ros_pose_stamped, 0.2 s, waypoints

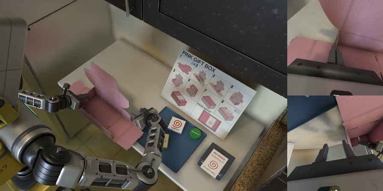R 509 -122 868, 18 79 -58, -97 23 2, 46. L 405 168 859, 86 0 -52, 0 -100 0, 2. Base. Camera 42 -587 1904, 44 40 -80, 67 -75 0
right_pose: {position: {x: 0.5091, y: -0.1220, z: 0.8677}, orientation: {x: -0.548, y: 0.700, z: 0.289, w: 0.354}}
right_gripper: {position: 0.0461}
left_pose: {position: {x: 0.4052, y: 0.1681, z: 0.8588}, orientation: {x: 0.870, y: 0.003, z: 0.492, w: 0.000}}
left_gripper: {position: 0.0023}
base: {forward: 0.0000, left: 0.0000, turn_left: 0.000}

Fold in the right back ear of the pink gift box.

right_pose: {position: {x: 0.4827, y: -0.1083, z: 0.8629}, orientation: {x: -0.531, y: 0.689, z: 0.307, w: 0.386}}
left_pose: {position: {x: 0.4051, y: 0.1681, z: 0.8577}, orientation: {x: 0.870, y: 0.003, z: 0.493, w: -0.001}}
left_gripper: {position: 0.0000}
base: {forward: -0.0001, left: 0.0000, turn_left: 0.000}
